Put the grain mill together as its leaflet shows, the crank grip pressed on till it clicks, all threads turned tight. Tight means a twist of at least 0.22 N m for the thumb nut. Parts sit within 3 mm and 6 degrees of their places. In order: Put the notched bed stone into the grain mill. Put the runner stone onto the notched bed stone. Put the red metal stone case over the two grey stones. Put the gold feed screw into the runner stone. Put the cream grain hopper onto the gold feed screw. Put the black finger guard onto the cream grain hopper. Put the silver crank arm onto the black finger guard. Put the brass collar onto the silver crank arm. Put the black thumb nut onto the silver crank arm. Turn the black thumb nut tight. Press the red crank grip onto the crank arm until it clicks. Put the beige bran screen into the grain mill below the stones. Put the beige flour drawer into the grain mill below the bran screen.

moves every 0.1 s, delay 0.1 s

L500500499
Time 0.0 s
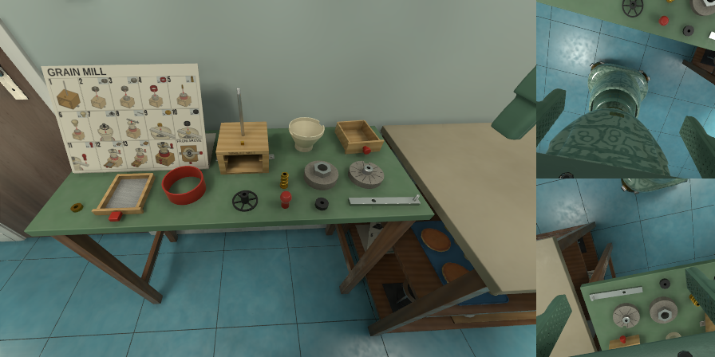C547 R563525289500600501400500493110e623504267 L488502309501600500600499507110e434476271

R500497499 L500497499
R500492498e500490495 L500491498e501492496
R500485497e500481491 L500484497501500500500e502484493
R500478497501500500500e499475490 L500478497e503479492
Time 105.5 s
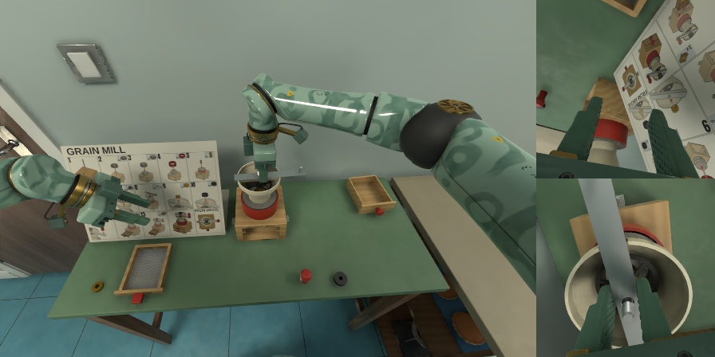C547 R497604353498600501511501401022e561546315 L424616329556581519468500595044e368551255

R502503500
R500503500500501499500
R499503500
R498503500500500499500
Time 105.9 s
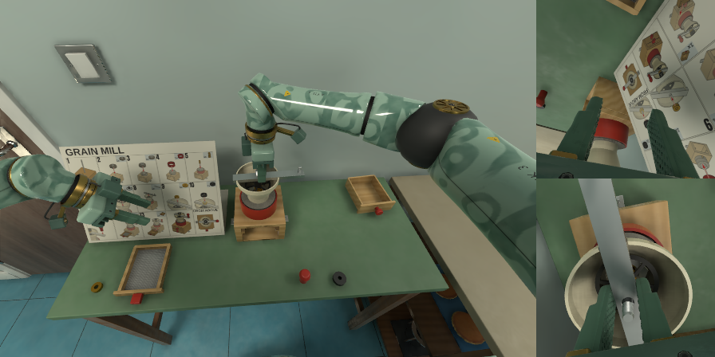C547 R496605353498600501510501401022e559545315 L424616329556581519468500595044e367551255

R498503500500499499500
hold
R499503499500498499500
R500503499
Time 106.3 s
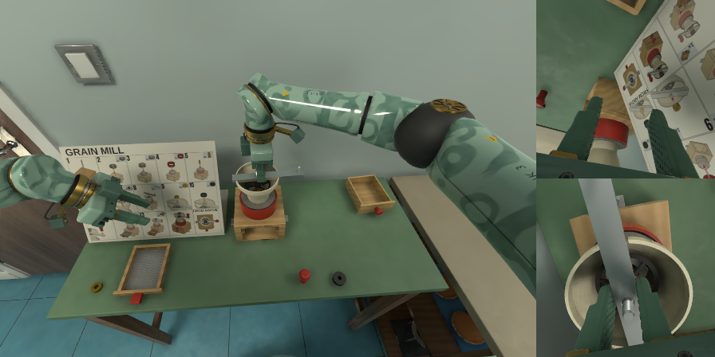C547 R496604353499600501511501401022e558545315 L424616329556581519468500595044e367551255

hold
R500502498
R501502497
R501503497500500500500
R501503496
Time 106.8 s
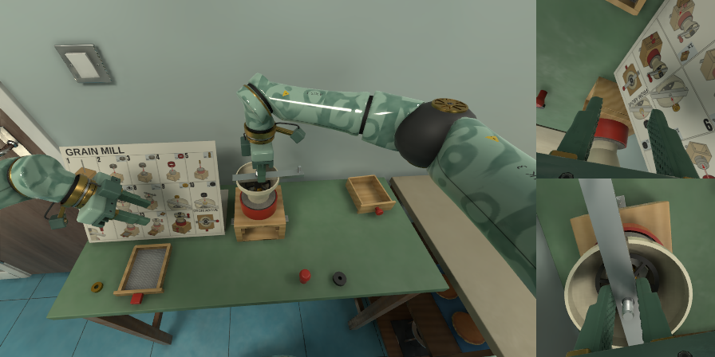C547 R496604353499600501512501401022e558545315 L424616329556581519468500595044e367551254

R502503496
R503503495
R503503494
R503503492
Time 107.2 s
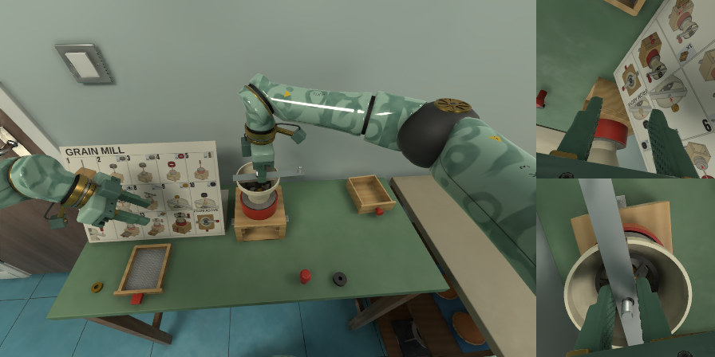C547 R496604353499600502512502401022e560545314 L424616329556581519468500595044e368551254

R502503493
R501503494
R500503497
R499503499
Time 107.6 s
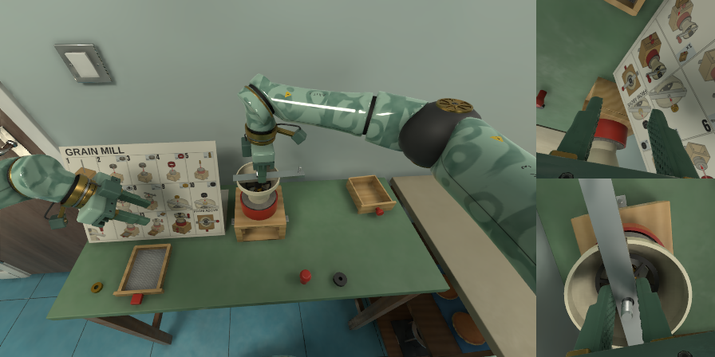C547 R496604353499600502512503401022e560545314 L424616329556581519468500595044e368551254

R499503500
R499503502
hold
R499503502
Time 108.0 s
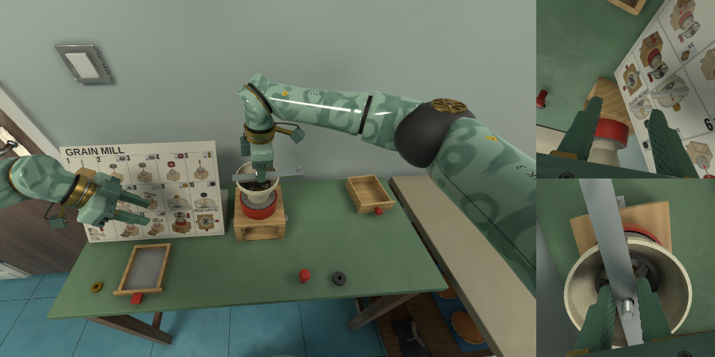C547 R496605353499600501512501401022e558545315 L424616329556581519468500595044e367551255

R499503501500499500500
R500502501
R499502500
hold
